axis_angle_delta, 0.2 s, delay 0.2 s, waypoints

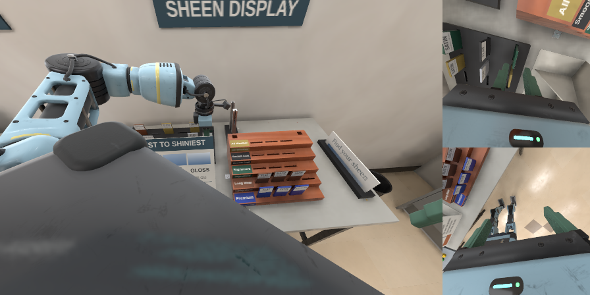R 317 -235 344, 0 0 -100, 1 -100 0, 110. L 443 357 154, -1 0 -100, -79 -61 0, 31. Base. Head 33 47. Camera 82 44 589, 57 37 -73, 55 -83 0

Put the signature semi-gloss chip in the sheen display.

right position: 0.0 0.0 -0.1
left position: 0.0 0.7 -4.2; rotation: 0.27 -0.95 0.18 0.3
base: 0.0 0.0 0.0
